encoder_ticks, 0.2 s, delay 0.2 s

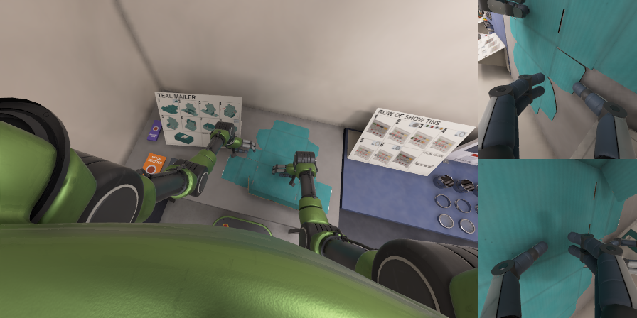R joints -7 3 70 -6 -73 -82, 451 -106 30, 0 56 -83, -1 83 56, 31, tips 0 -23 144, 12 24 147, -12 24 147. L joints -4 17 49 10 -63 -80, 543 68 40, 15 -75 -65, -11 64 -76, 43, tips 0 33 146, 12 -27 147, -12 -27 147. Torso joints 821. Base. Camera 85 18 1002, 37 9 -92, 24 -97 0
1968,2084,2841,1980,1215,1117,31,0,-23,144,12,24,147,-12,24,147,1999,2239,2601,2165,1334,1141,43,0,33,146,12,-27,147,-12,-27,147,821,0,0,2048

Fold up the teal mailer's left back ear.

1972,2090,2809,1987,1238,1112,66,0,-58,146,12,24,147,-12,24,147,1964,2195,2752,2164,1230,1195,37,0,26,145,12,-28,147,-12,-28,147,819,0,0,2048
